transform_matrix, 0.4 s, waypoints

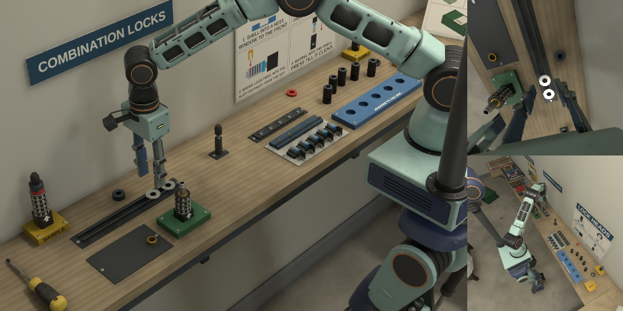R 486 436 74, 0 -1 -100, 100 -1 0, 48. Base. Camera -614 1270 1154, 57 -56 -60, -71 -71 0
matrix: 0.010 1.000 -0.003 0.486 1.000 -0.010 -0.011 0.436 -0.011 -0.003 -1.000 0.074; gripper: 0.048
base: 0.000 0.000 0.000

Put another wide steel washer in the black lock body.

matrix: -0.003 1.000 -0.002 0.486 1.000 0.003 -0.011 0.437 -0.011 -0.002 -1.000 0.030
